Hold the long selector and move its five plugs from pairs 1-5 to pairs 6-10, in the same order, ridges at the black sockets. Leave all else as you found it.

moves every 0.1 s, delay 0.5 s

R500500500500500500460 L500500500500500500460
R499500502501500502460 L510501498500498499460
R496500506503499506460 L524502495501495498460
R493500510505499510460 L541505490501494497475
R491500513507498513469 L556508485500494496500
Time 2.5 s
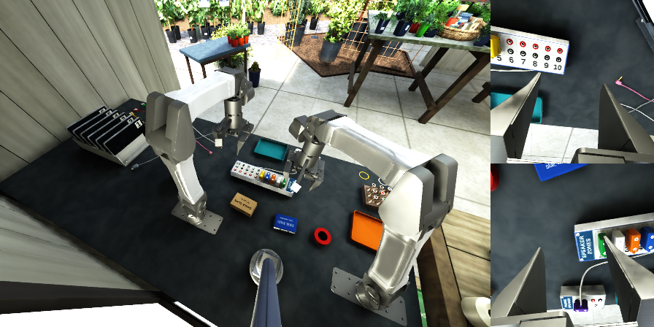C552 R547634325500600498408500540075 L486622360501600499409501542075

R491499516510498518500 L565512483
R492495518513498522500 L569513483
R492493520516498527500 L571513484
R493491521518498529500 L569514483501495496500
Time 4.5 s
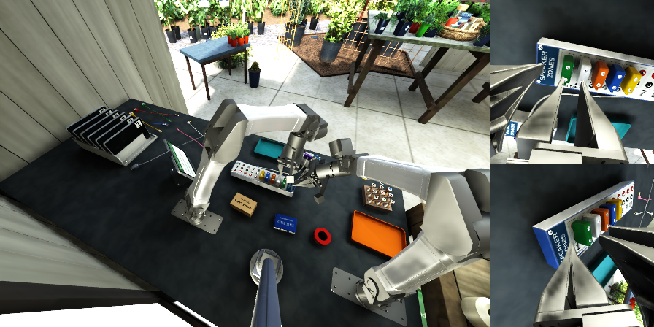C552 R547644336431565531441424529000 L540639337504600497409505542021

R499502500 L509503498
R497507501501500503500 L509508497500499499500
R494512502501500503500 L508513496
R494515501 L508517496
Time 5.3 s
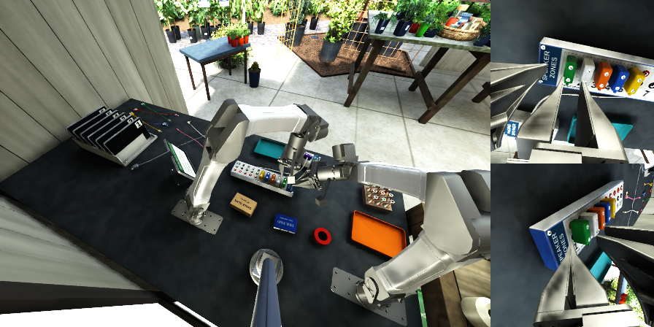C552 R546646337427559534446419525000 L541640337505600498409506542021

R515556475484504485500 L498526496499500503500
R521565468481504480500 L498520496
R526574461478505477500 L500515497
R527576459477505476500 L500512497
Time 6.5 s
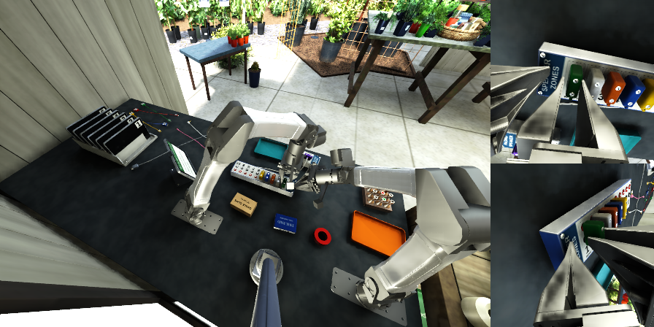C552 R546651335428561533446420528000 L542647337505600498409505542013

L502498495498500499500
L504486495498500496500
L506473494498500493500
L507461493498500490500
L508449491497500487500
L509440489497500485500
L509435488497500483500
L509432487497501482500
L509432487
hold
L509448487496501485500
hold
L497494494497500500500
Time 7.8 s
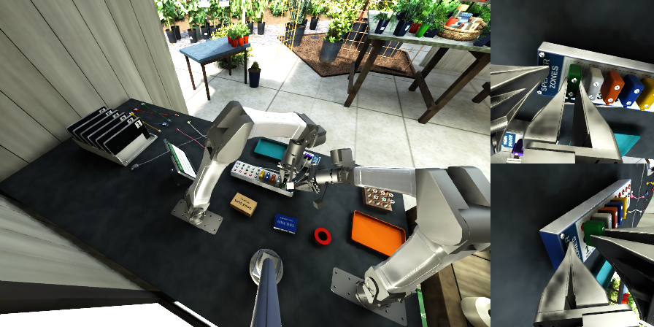C552 R546651335427560533446420528000 L541645337506600498409506541013

L492506503500501506500
L484514512504502510500
L468514519505503512500
L452512525506504512500
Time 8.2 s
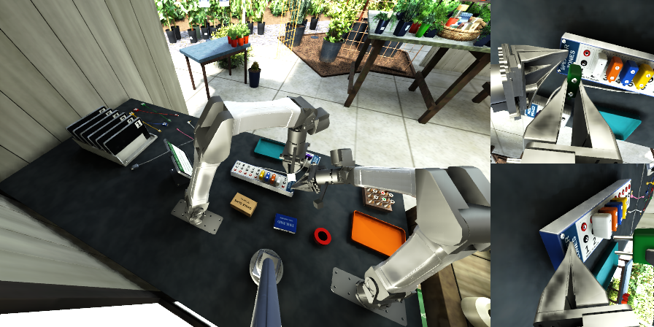C552 R546651335427560533446420528000 L544630335521598497411520542013

L440511532506503509500
L433508536506502506500
L440501536507502500500
L452500533507502496500
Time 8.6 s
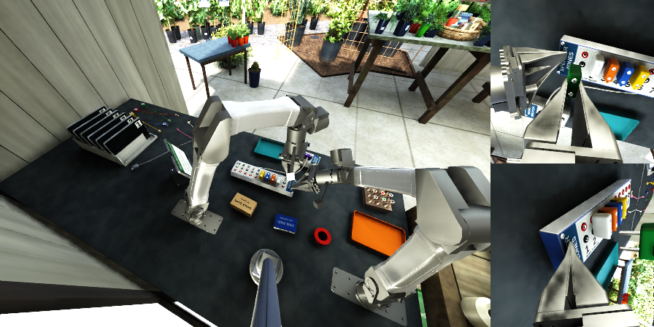C552 R546651335427560533446420528000 L542630336518598498411517543013

L466507524506502496500
L477517515503502497500
L485523507500502500500
L490523503498502502500
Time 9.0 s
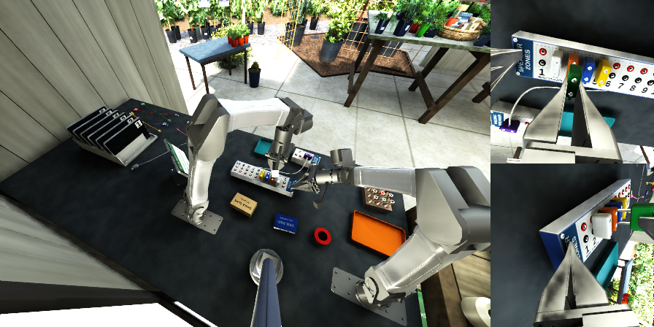C552 R546651335427560533446420528000 L523635346508600501409507541013

L494517502498501501500
L497512501498501501500
L497510501
hold
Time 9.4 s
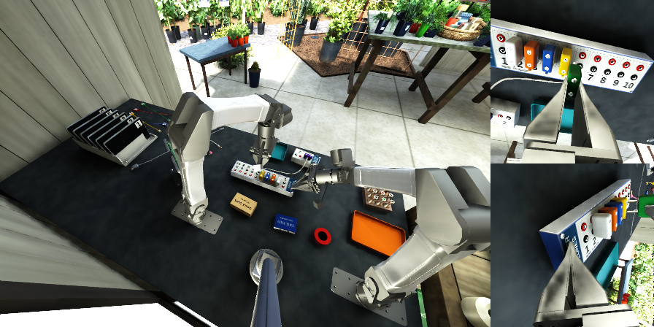C552 R546651335427560533446420528000 L515639350508600502409506541013

hold
L497508501498500502500
L496509503498499502500
L496510503497498503500
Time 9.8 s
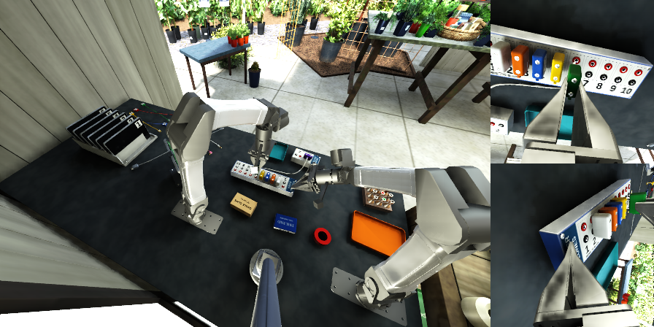C552 R546651335427560533446420528000 L514641350508600502409506542013

L496510503
L497510502497499503500
L497510501
L497511500497500503500
L497511500497500503500
L497511500497500503500
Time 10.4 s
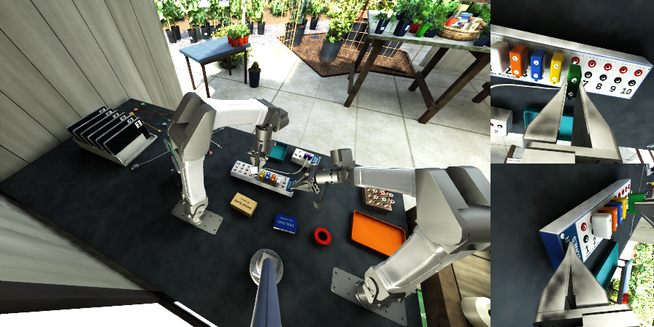C552 R546651335427560533446420528000 L514642351506600501409506541013

L497510500
hold
hold
L497513503501501501500
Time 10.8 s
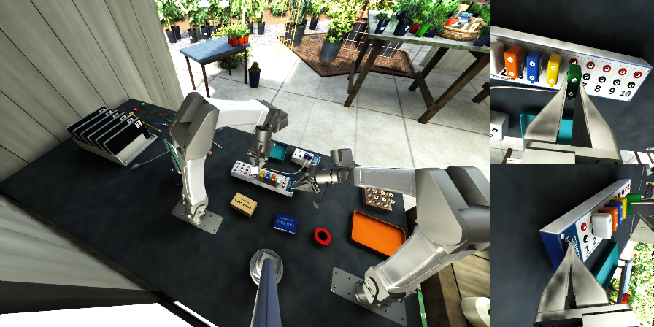C552 R546651335427560533446420528000 L514643351505600500409505540013

L497519505504502501500
L495531505503502503500
L492539504501501505500
L492539504501501506500
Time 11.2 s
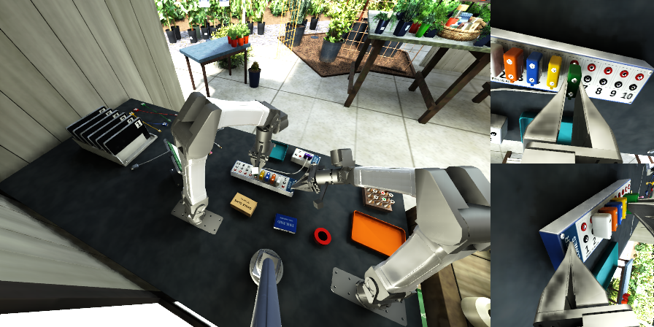C552 R546651335427560533446420528000 L514644351505600499409505540013

L491539504500501507500
L491538504500501508500
L491532503500501507500
L496513502500501503500
L500493500500500499500
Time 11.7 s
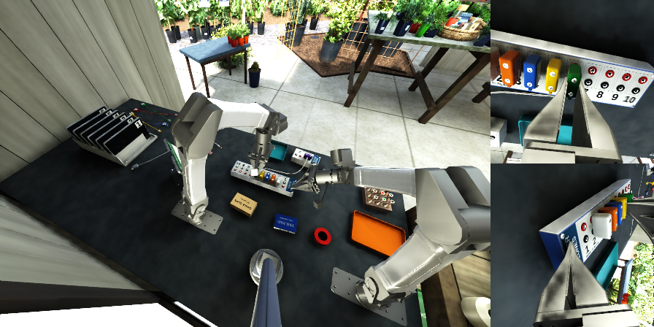C552 R546651335427560533446420528000 L514647351505600499409505541013

L501488500500500498500
hold
L501489500
hold
R526573461478505476500 L501490501501500498510
R520562468481504480500 L501490501501500498508
R514550476485504485500 L501489501
R509537483489503489500 L500483499500501498500
R504522490493502494500 L498476498499500499500
R500504496496501497500 L502473496499499500500
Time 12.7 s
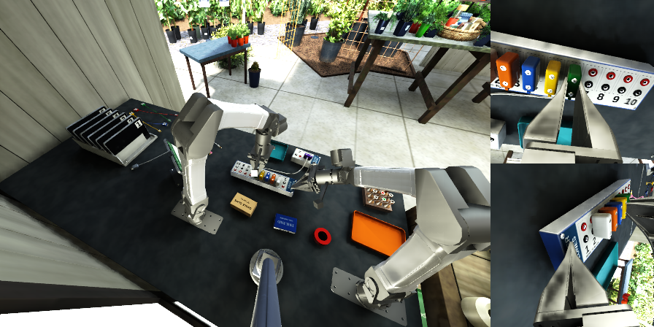C552 R546651335427560533446420528000 L514647350505600499409505541013

R497487502499500499500 L509473494498497500500
R495480506500501499500 L522477488499496501500
R494477509501502499500 L536484482499495501500
R488480515504502499500 L550491475499497502500
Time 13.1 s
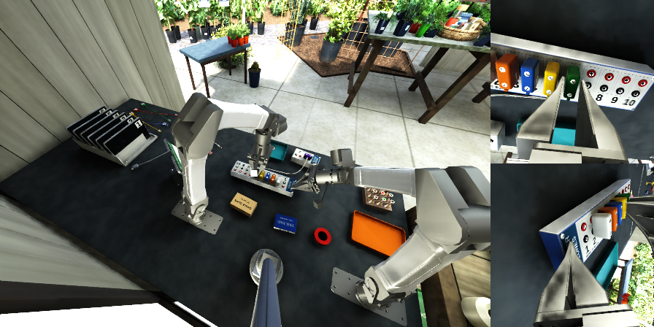C552 R546651336427560533447420527000 L513647350504600498409505541021

R483487518 L557501472498498503500
R482495514 L553507476498498502500
R484501510502500499500 L544510482499498501500
R490504509 L530509488499498500500
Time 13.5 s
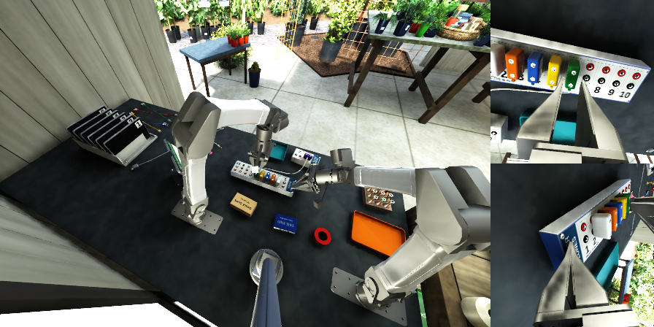C552 R546650336427560532447420528000 L516640349505600498408505540021

L519508492499499500500
R497504508
L509504498
hold
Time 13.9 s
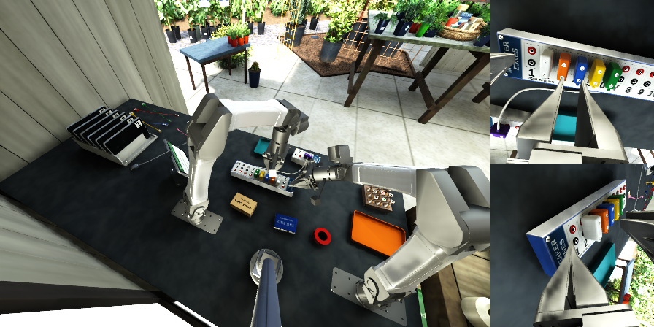C552 R542647338427560533447420527000 L531640342505600498409506542021

L508502499500499499500
hold
hold
R496505506 L507508499
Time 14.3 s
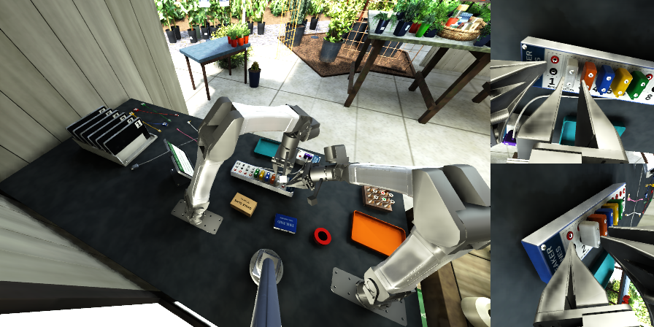C552 R541648338427560533447420527000 L535642339504600497409505542021

R496511504501502499500 L506513499500499500500
R500526498497502495500 L505520499
R506542490491503491500 L503525498
R513556479486504486500 L499528496499500502500
R519565470482505483500 L496526495498500503500
R526576460477505477500
R532586451473506473500 L499515497499500502500
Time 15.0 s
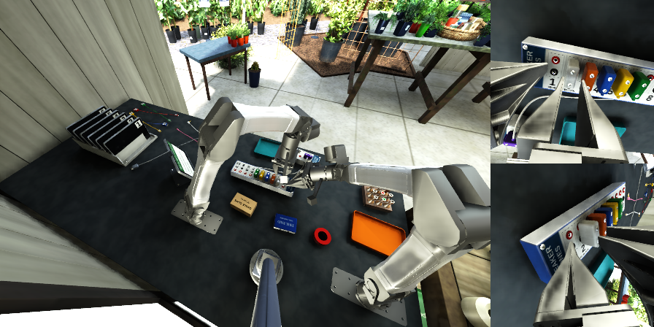C552 R541648338427559534447420526000 L536642340505600498409505541021

R533588449472506472500
hold
R533586450472505472500
L498510497499500503479
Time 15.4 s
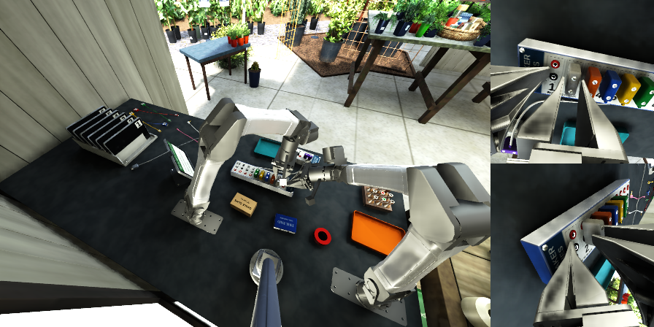C552 R541651339428560534446420527000 L535647339504600497409505541021

hold
hold
hold
hold
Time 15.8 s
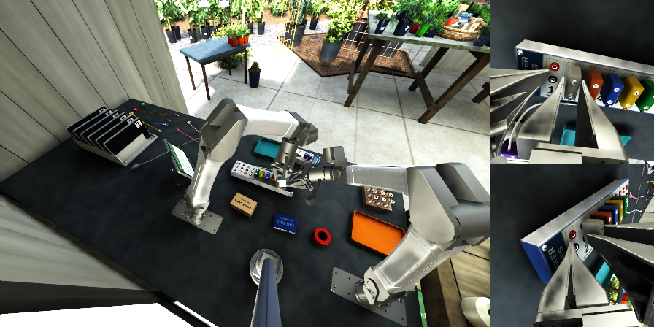C552 R541652338428561533446421529000 L536647339505600497409506541021

hold
L502486495498500497500
L504464494498500492500
L505451492497500489500
L506442490497500486500
L507438488497500485500
L507436487497501484500
L507438487
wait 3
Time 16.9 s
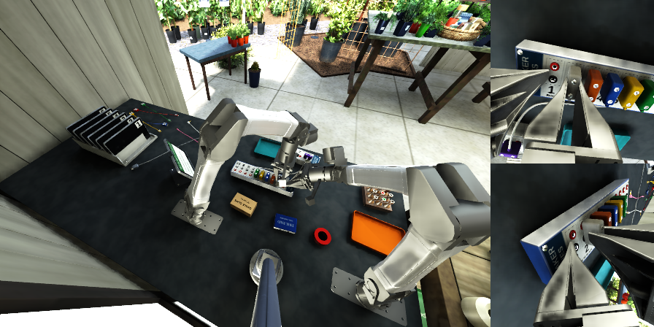C552 R541651338428561533446421528000 L536646340505600497409506541013

L492503502500501505500
L485509512503502508500
L469508520505503509500
L452505527506504509500
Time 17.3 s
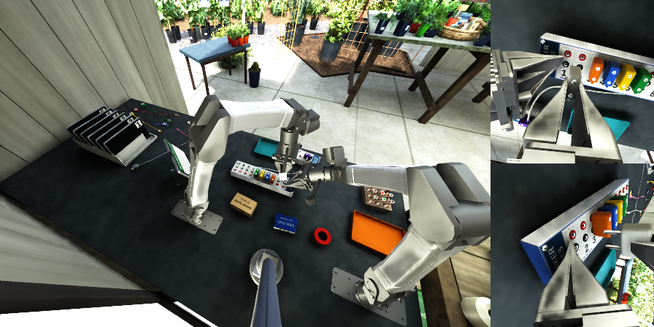C552 R541651338428561533446421528000 L538631338519598497411518541013

L438504533506504508500
L430502535506503506500
L435498533507503502500
L445501529507503499500
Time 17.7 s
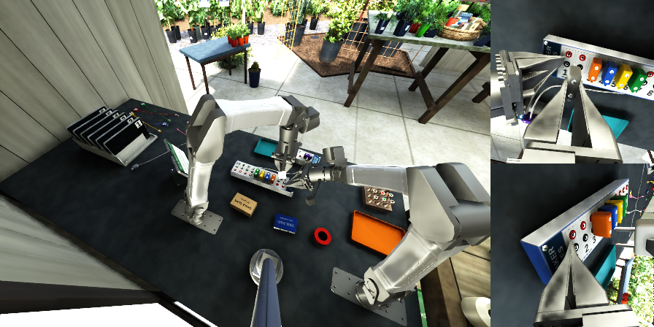C552 R541651338428561533446421528000 L536632338516599497411516542013

L460510521505502498500
L473520513502502499500
L485526507499502501500
L492527503497502502500
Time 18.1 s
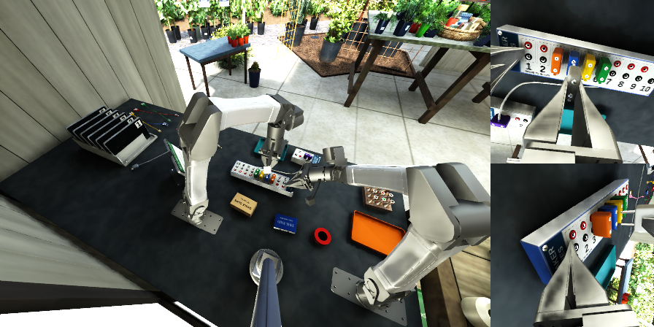C552 R541651338428561533446421528000 L519634348509600501409508541013

L496522501497501502500
L497518501497501503500
hold
hold
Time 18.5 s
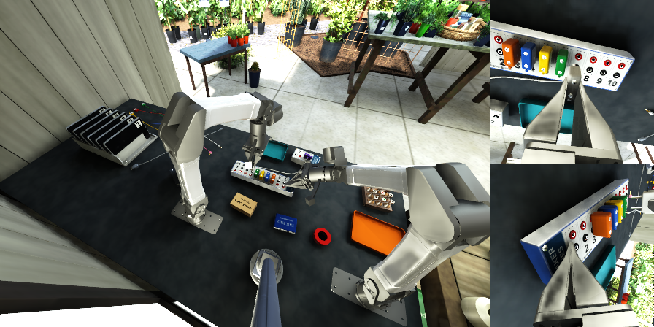C552 R541651338428561533446421528000 L508639352507600502409506541013

hold
hold
L499507502499500501500
L500508504
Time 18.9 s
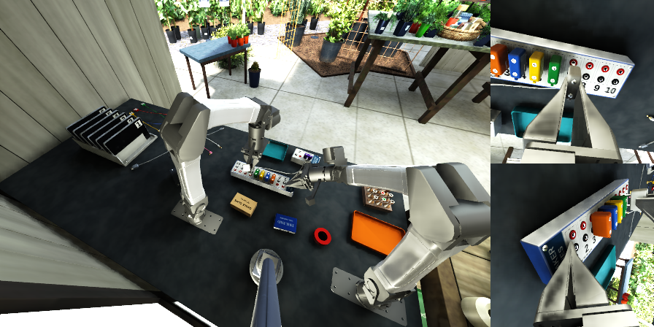C552 R541651338428561533446421528000 L508642352506600500409505541013

L500509504499499501500
L500510503
L499511503498499502500
L498512502497499503500
L498512501
hold
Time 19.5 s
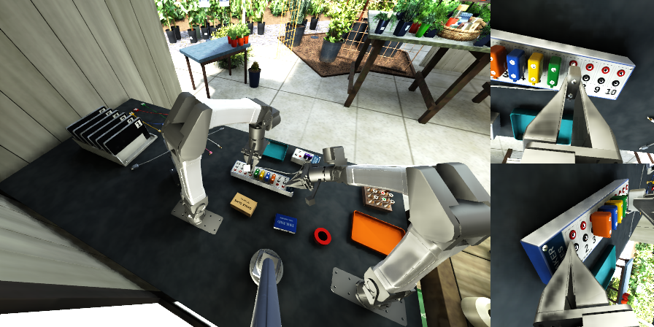C552 R541651338428561533446421528000 L508642352505600500409505541013

hold
hold
L499511502500500500500
L499517504502501499500
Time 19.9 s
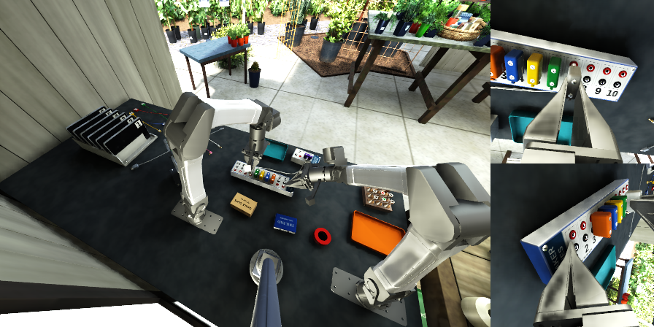C552 R541651338428561533446421528000 L508645353504600499409504541013

L497529504501501501500
L495539504501501504500
L495539504500501505500
L494538504
L494537504500500506500
L494531503
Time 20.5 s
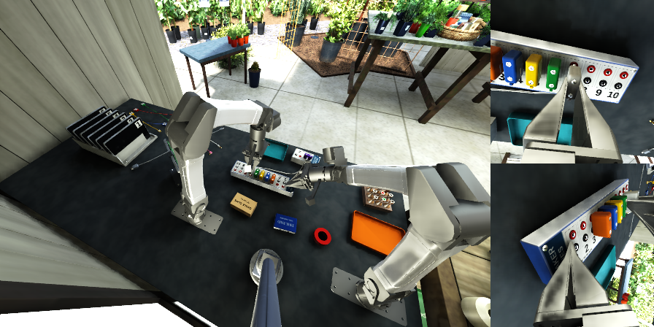C552 R541651338428561533446421528000 L508645353504600499409504541013

L497513501500500502500
L499494498500500498500
L499489498
L499490497
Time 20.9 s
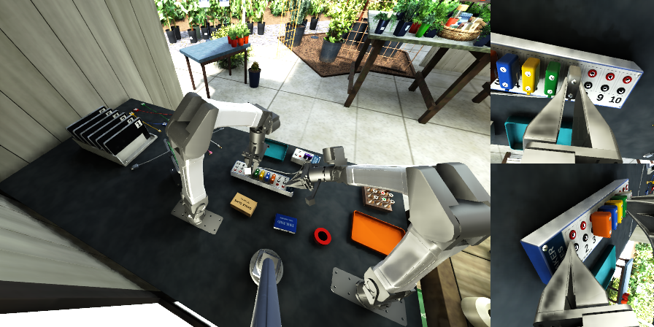C552 R541651338428561533446421528000 L508648353504600499409504541013

L499491498500500498500
L499491498
R532583452474505473500 L500491498500500498510
R526573461478505477500 L500491498500500498508
R519559470483504482500 L499492498
R512544480487503487500 L498485498499500499500
R506530487491502491500 L498478497498500499500
R503518490494501494500 L502471496499499499500
R500505492496500497500 L511467495500497498500
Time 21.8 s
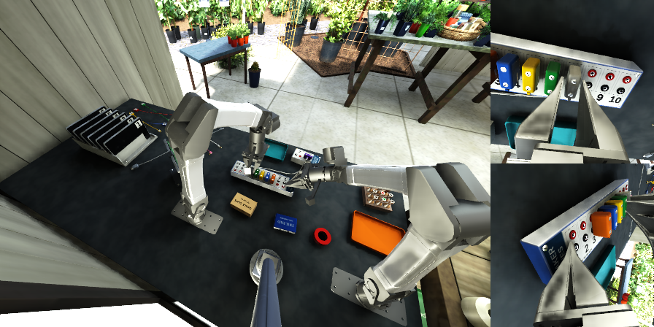C552 R541651338428561533446421528000 L508647352505600499409505541021

R497494494498498499500 L526473488499496499500
R495483496499498501500 L541483480498495500500
R494479500500499500500 L553492473
R493476505501501499500 L558502471497497501500
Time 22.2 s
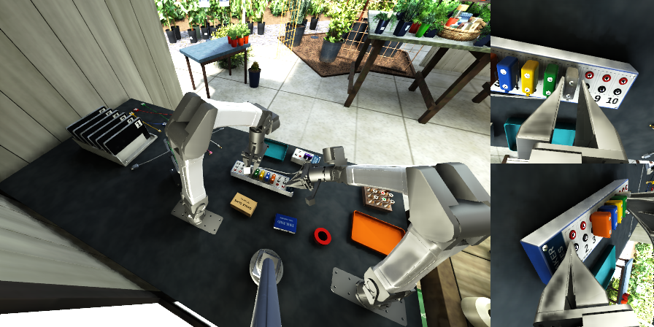C552 R541651339428560534447420527000 L507645352503600497409504541021

R487480512503501499500 L552509476497498501500
R481486518505502500500 L543510482498498500500
R481494517504501500500 L529509488499499500500
R483501513 L517509492499499501500
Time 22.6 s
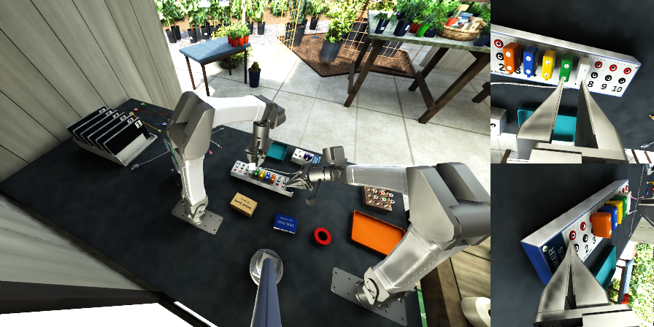C552 R540650338427560533447420528000 L516638349506600499409506541021

L509508495
hold
hold
L506504499
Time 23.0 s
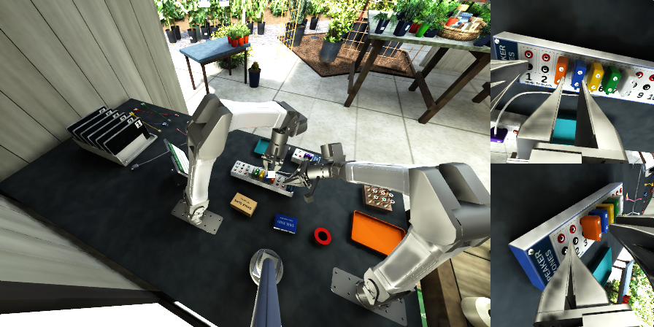C552 R537646340427559533447420527000 L528641342504600497409505542021

R497502508
R497507505501501499500 L506508501501499500500
R498515502500501498500 L507512504502499500500
R503530495495502494500 L506518504
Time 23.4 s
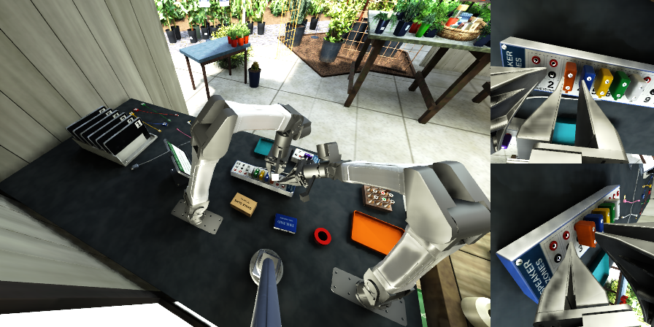C552 R535647341427559534447419526000 L529642341503600496409505542021

R509546487490503490500 L505524503
R516559477484504485500 L501526501
R522568468481504482500 L497526499500500503500
R529581457476505477500
R534592446471505473500 L498515499
R536594444470505471500
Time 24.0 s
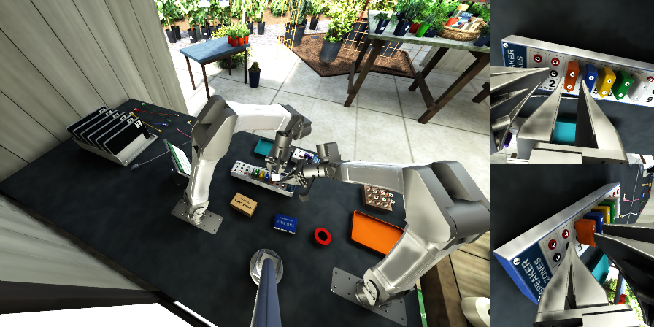C552 R535648341427560534447420526000 L530643342505600497409506541021

hold
hold
R536591446 L498509499500499503479
hold
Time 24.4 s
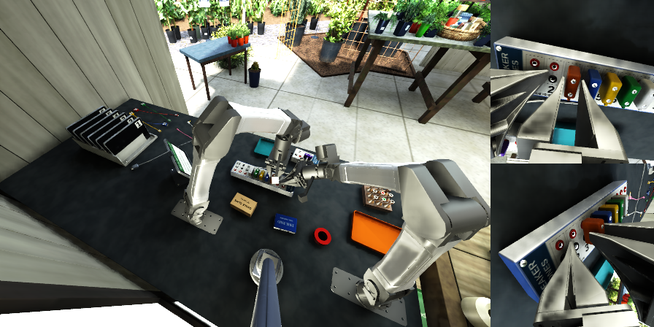C552 R535651341428561534445421527000 L530647342504600497409505541021

hold
L498508499
hold
hold
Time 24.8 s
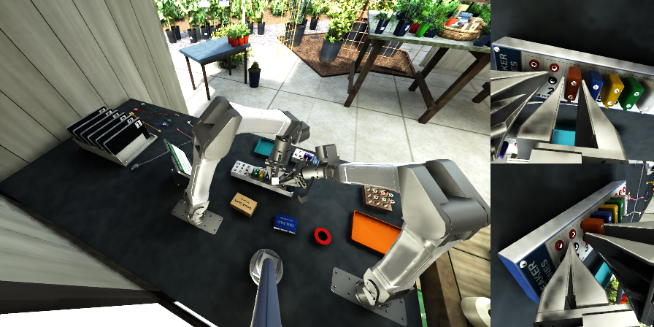C552 R535651341429561534446421528000 L530648342504600498409505541019

L501487496499500497500
L504468493498500492500
L505457491498500490500
L505448490498500488500
L505444489498500487500
L505441488498500486500
hold
L506447488
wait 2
L492499502499501504500
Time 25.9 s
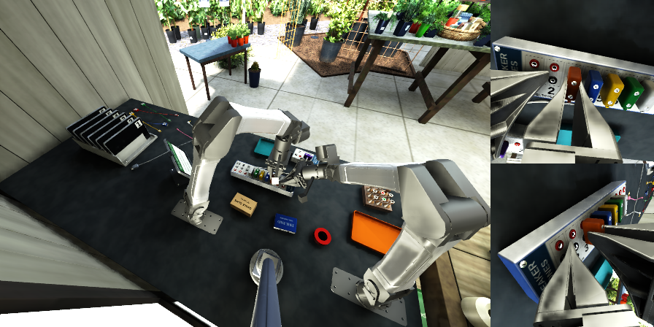C552 R535652341428561534446421528000 L530646342505600497409506541013

L484503512502503508500
L468501520504504509500
L452497528506505508500
L441497535506504506500
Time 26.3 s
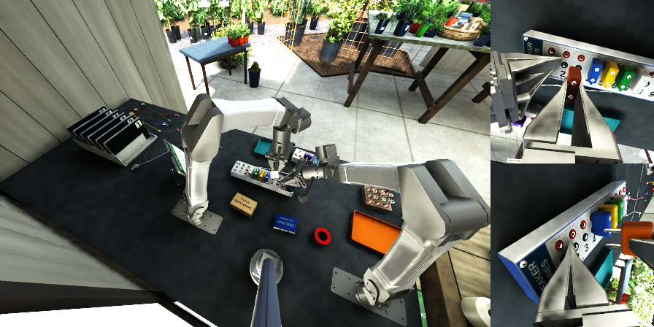C552 R535652341428561533446421528000 L532633340517599498410516542013

L434498536506503504500
L437500532506503502500
L447505527506503500500
L462513519505502499500
